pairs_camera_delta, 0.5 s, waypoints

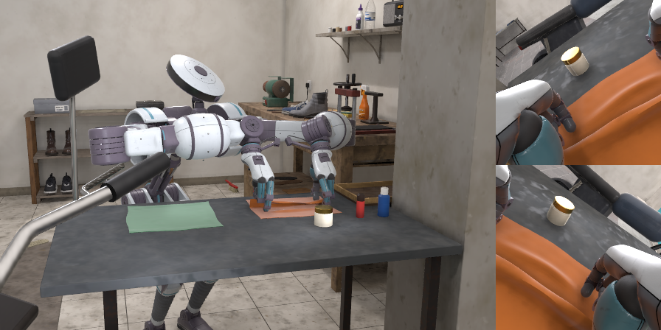R 46 130 1687, -1 98 20, 23 20 -95, 36, tips 23 19 141, 23 97 142, 8 54 93. L 235 121 1729, -1 98 21, -23 -20 95, 36, tips 23 -19 141, 23 -97 143, 9 -54 93. Base. Camera 1297, 0 -98 -20

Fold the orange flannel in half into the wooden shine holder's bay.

R: position x=+0 y=+1 z=+0 rotation rx=+0.3 ry=+0.0 rz=+0.0 grip=-7 thumb thumb_x=+1 thumb_y=+6 thumb_z=-8 index index_x=+1 index_y=-5 index_z=-7 middle middle_x=+0 middle_y=+0 middle_z=+0 | L: position x=+0 y=+2 z=-1 rotation rx=+0.1 ry=+0.0 rz=+0.2 grip=-6 thumb thumb_x=+2 thumb_y=-5 thumb_z=-8 index index_x=+2 index_y=+4 index_z=-8 middle middle_x=+0 middle_y=+0 middle_z=+0 | base forward=+0 left=+0 turn_left=+0.0
